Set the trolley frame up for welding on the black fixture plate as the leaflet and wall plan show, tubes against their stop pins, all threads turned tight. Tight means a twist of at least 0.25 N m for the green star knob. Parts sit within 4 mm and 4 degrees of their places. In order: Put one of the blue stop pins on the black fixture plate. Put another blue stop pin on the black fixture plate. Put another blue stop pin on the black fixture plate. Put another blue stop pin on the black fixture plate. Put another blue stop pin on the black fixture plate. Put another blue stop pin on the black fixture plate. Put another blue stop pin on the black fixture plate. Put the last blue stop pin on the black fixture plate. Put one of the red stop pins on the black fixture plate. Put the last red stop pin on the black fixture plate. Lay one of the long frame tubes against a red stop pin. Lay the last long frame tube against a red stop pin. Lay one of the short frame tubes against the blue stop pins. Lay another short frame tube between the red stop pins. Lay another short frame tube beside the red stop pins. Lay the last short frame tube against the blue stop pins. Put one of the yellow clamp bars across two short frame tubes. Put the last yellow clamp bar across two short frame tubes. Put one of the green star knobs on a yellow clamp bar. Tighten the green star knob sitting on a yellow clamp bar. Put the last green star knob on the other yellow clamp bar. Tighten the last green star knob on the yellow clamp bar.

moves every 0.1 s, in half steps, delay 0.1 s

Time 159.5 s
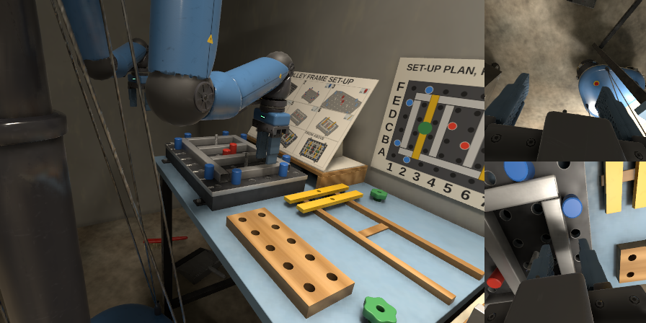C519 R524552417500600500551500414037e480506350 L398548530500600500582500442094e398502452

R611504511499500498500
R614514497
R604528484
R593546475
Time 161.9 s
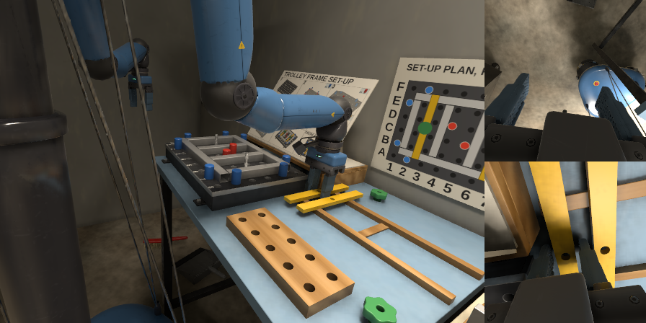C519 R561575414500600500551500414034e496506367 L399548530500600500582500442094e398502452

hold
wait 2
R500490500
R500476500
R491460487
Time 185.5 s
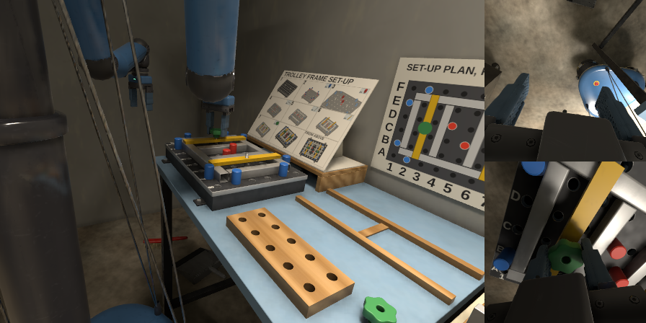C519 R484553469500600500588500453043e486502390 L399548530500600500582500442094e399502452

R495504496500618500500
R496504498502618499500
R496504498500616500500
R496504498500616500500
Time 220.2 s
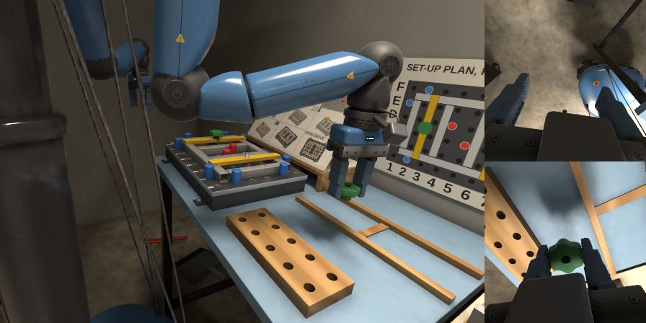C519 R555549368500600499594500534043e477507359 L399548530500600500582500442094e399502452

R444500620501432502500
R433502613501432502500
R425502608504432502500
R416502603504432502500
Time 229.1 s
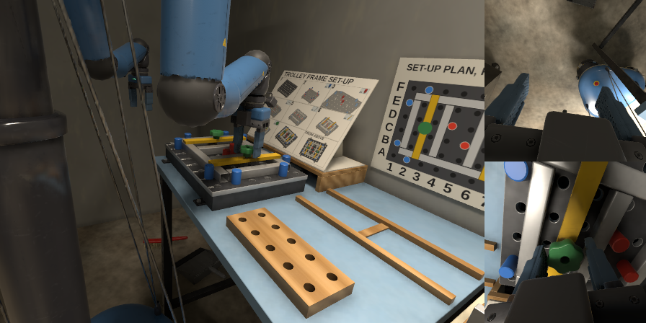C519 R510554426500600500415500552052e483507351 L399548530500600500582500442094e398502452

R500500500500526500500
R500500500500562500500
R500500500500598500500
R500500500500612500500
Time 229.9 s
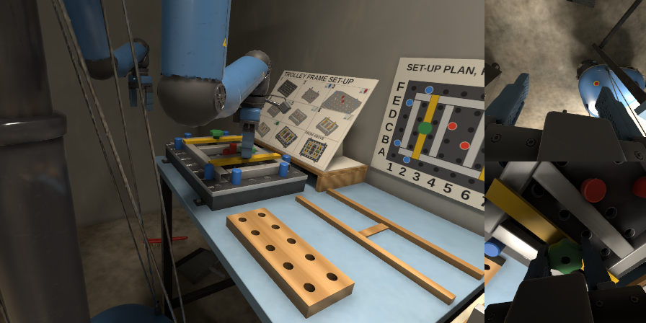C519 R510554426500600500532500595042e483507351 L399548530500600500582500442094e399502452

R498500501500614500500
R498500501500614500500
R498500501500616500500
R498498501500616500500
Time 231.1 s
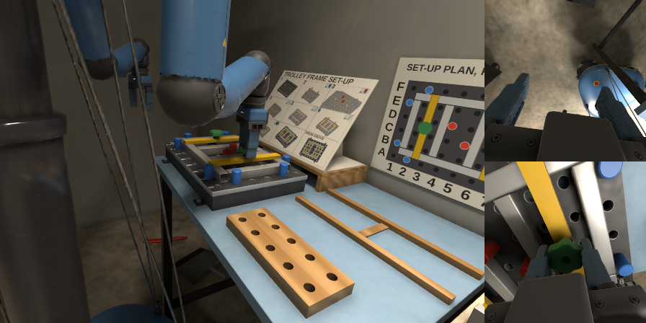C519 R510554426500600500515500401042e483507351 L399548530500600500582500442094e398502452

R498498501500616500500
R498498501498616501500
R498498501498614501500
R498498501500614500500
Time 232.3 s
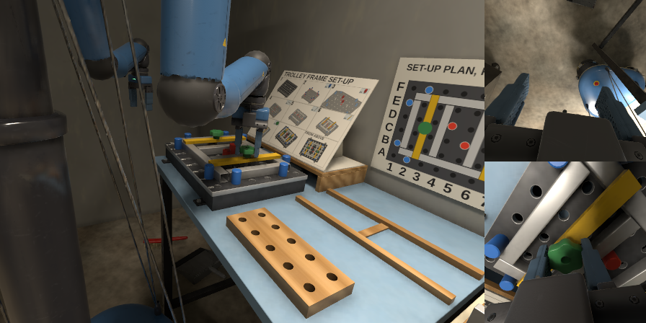C519 R510554426500600500401500513042e483507351 L399548530500600500582500442094e398502452

R498498501500474500500
R498498501501438502500
R498498501501402502500
R500498500500386500500
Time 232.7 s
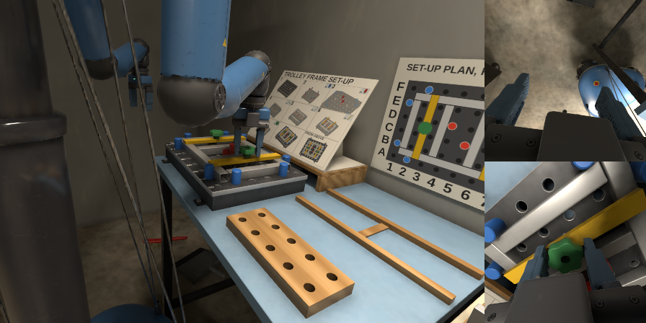C519 R510554426500600500402500479052e483507351 L399548530500600500582500442094e398502452

R500500500500384500500
R500500500500384500500
R500500497500384500500
R500500497500386500500
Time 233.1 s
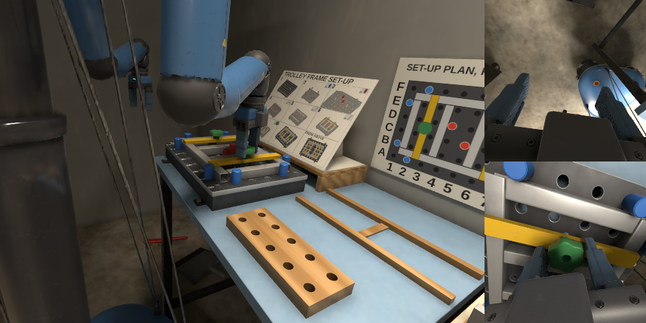C519 R509554426500600500455500411052e483507351 L399548530500600500582500442094e398502452

R500500500500386500500
R500498500500384500500
R500498500500384500500
R500500500500386500500
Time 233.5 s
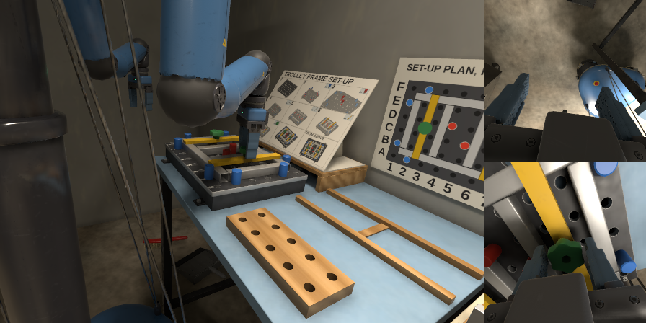C519 R510554426500600500541500409052e483507351 L399548530500600500582500442094e398502452

R500500500500384500500
R500500500500384500500
R500498500500386500500
R500498500500384500500
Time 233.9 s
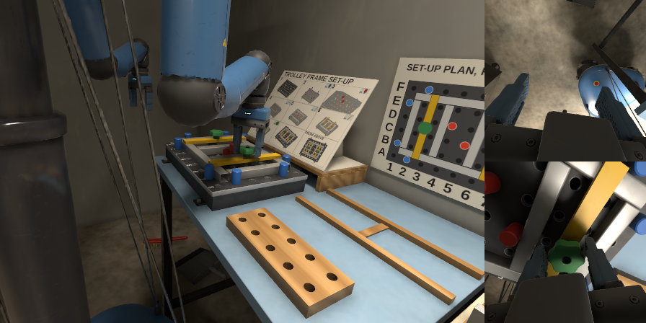C519 R510554426499600500597501475052e483507352 L399548530500600500582500442094e398502452

R500500500500384500500
R499500498500384500500
R499500498502386499500
R500500500502386499500
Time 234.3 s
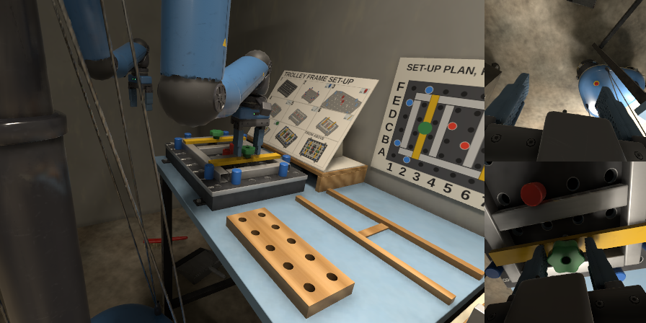C519 R509554426499600500581501559052e483507352 L399548530500600500582500442094e398502452

R500498500500384500500
R500498500500384500500
R500500500500384500500
R500500500500384500500
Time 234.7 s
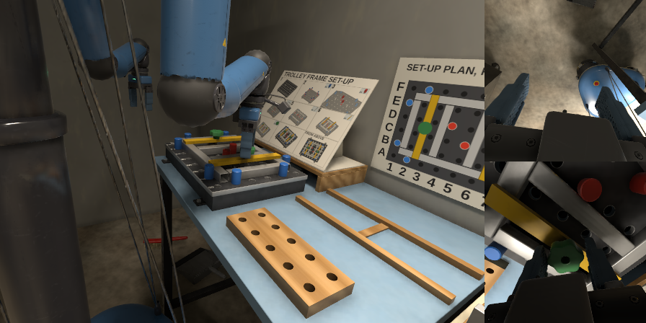C519 R509553426500600500505500600052e483507352 L399548530500600500582500442094e398502452

R500500500500386500500
R500500500500386500500
R500498500500392500500
R499498498500434500500
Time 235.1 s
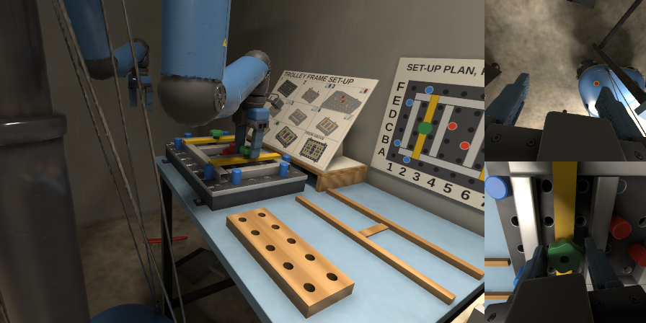C519 R510554426500600500426500567052e484507352 L399548530500600500582500442094e398502452

R499500498500478500500
hold
hold
R500500500500510500481
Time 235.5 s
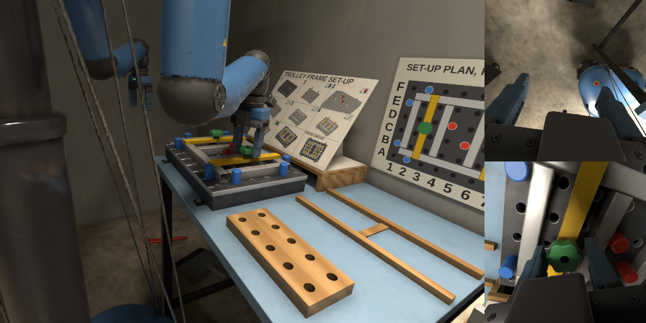C519 R509554426500600499414500552052e483507352 L399548530500600500582500442094e398502452

R500500500500526500500
R500498500500562500500
R500498500500598500500
R498498501502612499500
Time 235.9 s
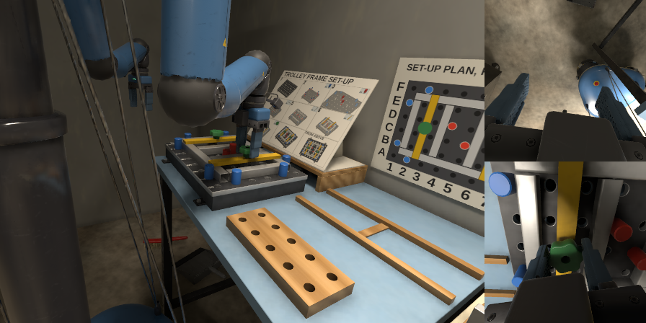C519 R510554426500600499446500584043e483507352 L399548530500600500582500442094e399502452

R498498501502614499500
R498498501500616500500
R498498501500616500500
R498498501500616500500
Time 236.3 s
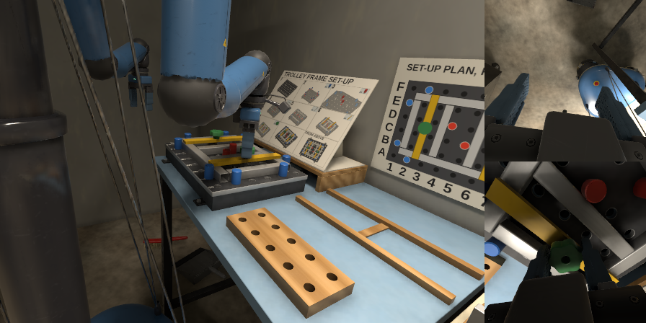C519 R510554426500600499521501598043e483507352 L399548530500600500582500442094e399502452

R500498500500616500500
R500498500500616500500
R498498501500616500500
R498498501500616500500
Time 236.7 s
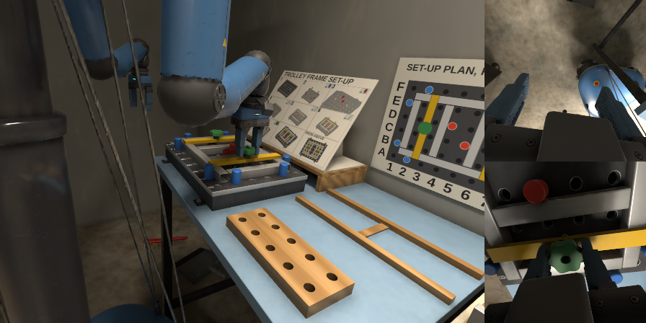C519 R510554426500600500589501545043e483507352 L399548530500600500582500442094e398502452

R500498500500614500500
R500498500500614500500
R498498501500616500500
R498498501500616500500
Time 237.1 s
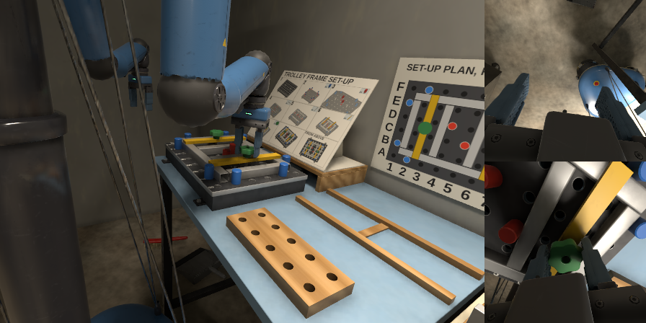C519 R510554426500600500592500460043e483507352 L399548530500600500582500442094e398502452

R500498500500616500500
R500498500500616500500
R498498501500616500500
R498498501500616500500
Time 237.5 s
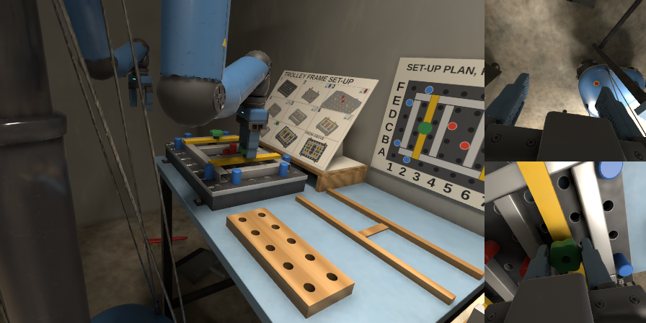C519 R510554426500600500526500403043e483507351 L399548530500600500582500442094e398502452

R498498501500614500500
R498498501500614500500
R500498500500616500500
R500498500500616500500
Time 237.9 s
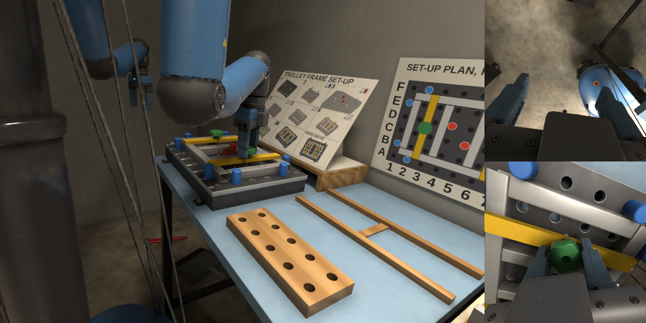C519 R510554426500600500433500426043e483507351 L399548530500600500582500442094e398502452

R498498501500616500500
R498498501500616500500
R500498500500608500500
R500498500500566500500
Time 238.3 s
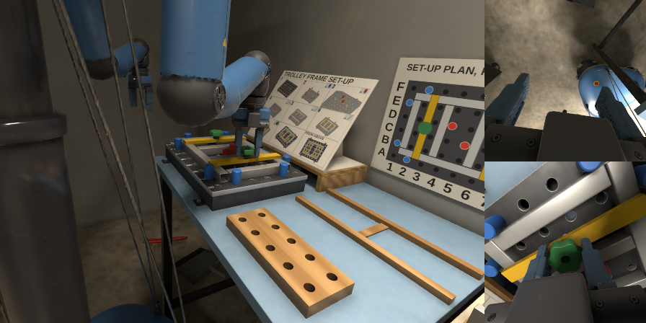C519 R510554426500600500400500493043e483507351 L399548530500600500582500442094e398502452

R500498500500522500500
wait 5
R500496500
hold
hold
R500496500500490500510
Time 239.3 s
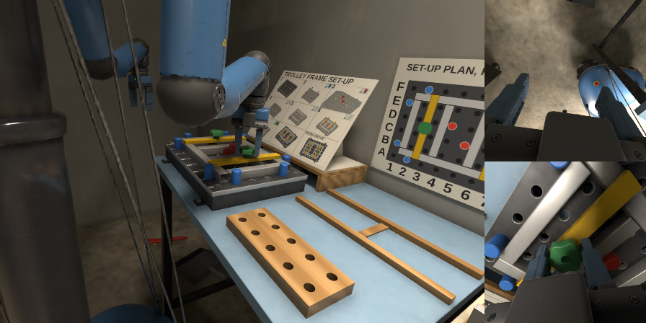C519 R510554426500600500401500513043e483507351 L399548530500600500582500442094e398502452

R500496500500474500509
R500496500500438500500
R499498498498404501500
R499500498498388501500
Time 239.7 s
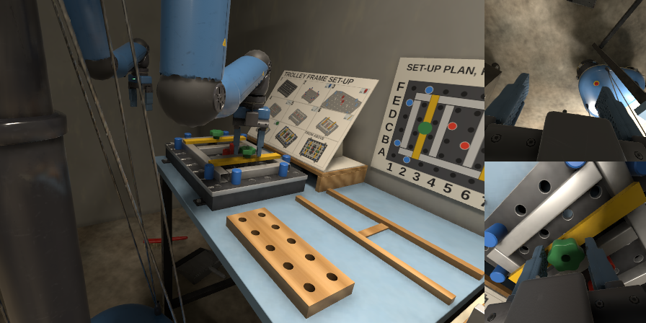C519 R510553426500600500403500478052e483507351 L399548530500600500582500442094e399502452

R500500500500384500500
R500500500500384500500
R500500500500386500500
R500500500500384500500
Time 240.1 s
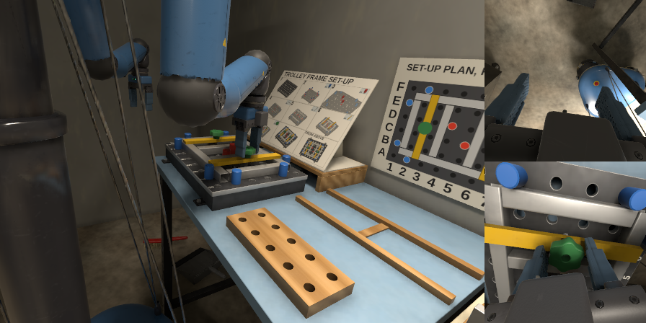C519 R510553426500600500446500416052e483507351 L399548530500600500582500442094e398502452

R499500498500384500500
R499500498500386500500
R500500500500384500500
R500500500500384500500
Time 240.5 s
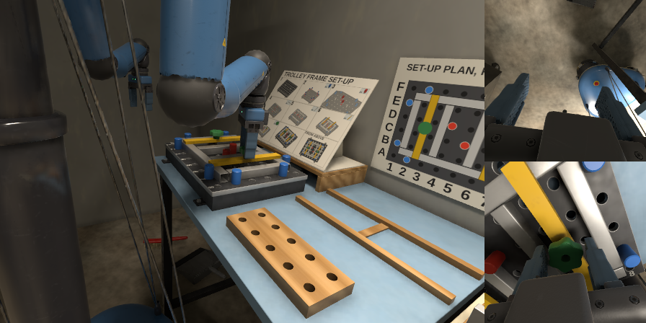C519 R510554426500600500531500405052e483507351 L399548530500600500582500442094e398502452

R500498500500386500500
R500498500500386500500
R500500500500384500500
R500500500500384500500
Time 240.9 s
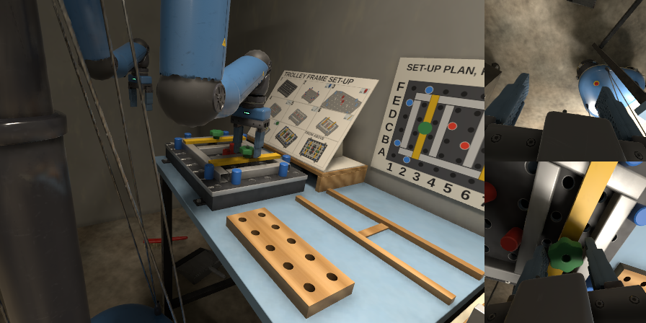C519 R510553426500600500597500474052e483507351 L399548530500600500582500442094e398502452

R500500500500386500500
R500500500500386500500
R500498500500384500500
R500498500500384500500
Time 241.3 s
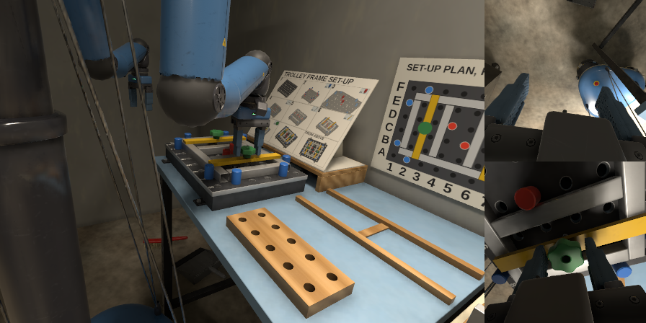C519 R510554426499600500587501549052e483507351 L399548530500600500582500442094e398502452

R500500500500386500500
R500500500500384500500
R502500499502384499500
R500500497502386499500
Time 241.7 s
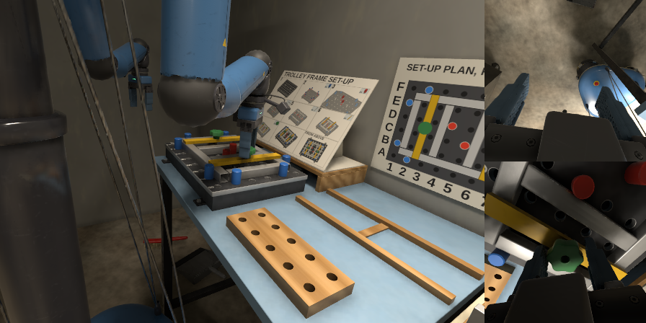C519 R510553426499600500516501599052e484507352 L399548530500600500582500442094e398502452

R499500498500386500500
R498498501500384500500
R500498500500392500500
R500500500500434500500
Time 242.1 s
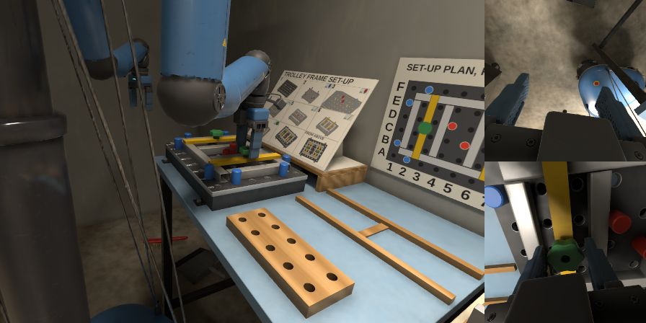C519 R510553426500600500434500575052e483507352 L399548530500600500582500442094e398502452

R500500500500478500500
hold
hold
R500500500500510500481
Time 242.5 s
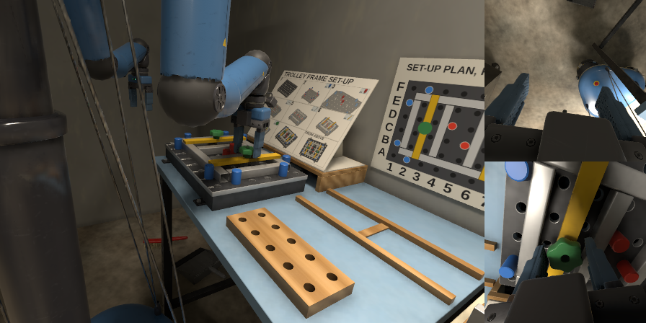C519 R510553426500600500415500552052e483507352 L399548530500600500582500442094e398502452

R500500500500526500500
R500500500500564500500
R500500500500598500500
R500500500500612500500
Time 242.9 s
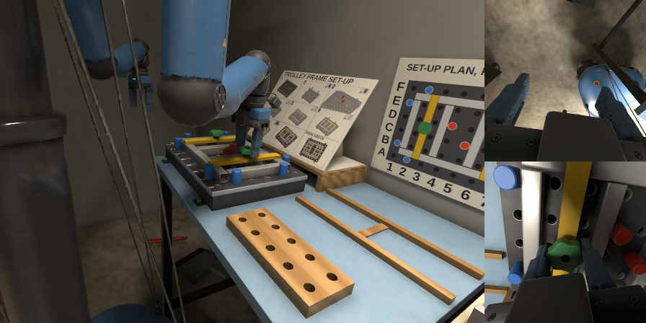C519 R510554426500600500431500572043e483507352 L399548530500600500582500442094e399502452

R500500500500616500500
R498500501500616500500
R498500501500616500500
R498500501500614500500
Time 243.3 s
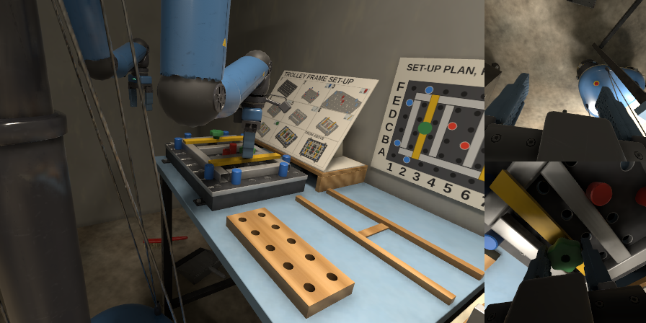C519 R510554426500600500511500599043e483507352 L399548530500600500582500442094e399502452

R500500500500614500500
R500500500500616500500
R498500501500616500500
R498500501500616500500
